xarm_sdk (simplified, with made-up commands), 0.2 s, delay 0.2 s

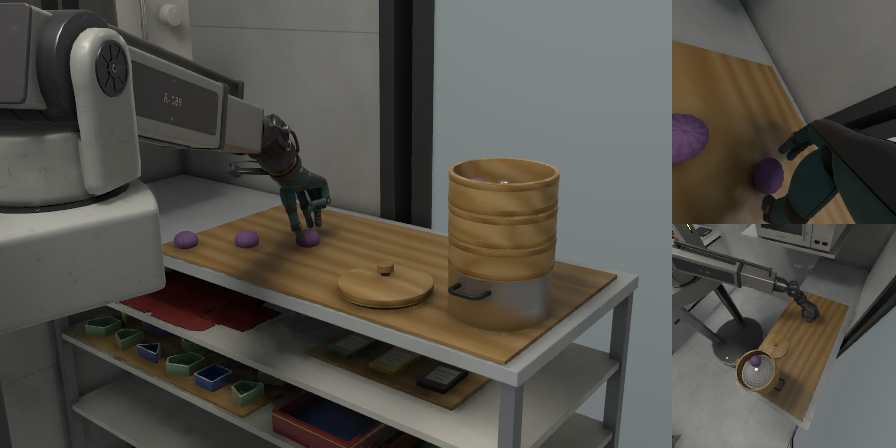R 639 378 46, 12 -18 -98, 84 54 0, 58, tips 15 11 122, 24 84 123, 6 84 123, -9 31 79, -18 32 70. Base. Camera -195 -826 523, 57 76 -31, 79 -61 -2
arm.set_servo_cartesian([638.5, 377.9, 46.2, -179.9, 12.5, 122.8])
arm.set_gripper_position(527)
arm.move_thumb(14.8, 11.0, 122.0)
arm.move_index(24.0, 83.8, 123.2)
arm.move_middle(6.3, 83.6, 122.9)
arm.move_ring(-9.0, 31.4, 78.5)
arm.move_little(-18.2, 32.5, 70.4)
base.move(0.0, 0.0, 0.0)

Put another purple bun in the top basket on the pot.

arm.set_servo_cartesian([638.8, 377.8, 26.5, -180.0, 12.4, 122.7])
arm.set_gripper_position(416)
arm.move_thumb(14.8, 15.9, 122.0)
arm.move_index(24.0, 76.6, 123.2)
arm.move_middle(6.2, 76.3, 122.9)
arm.move_ring(-9.1, 31.2, 77.8)
arm.move_little(-17.5, 32.9, 71.1)
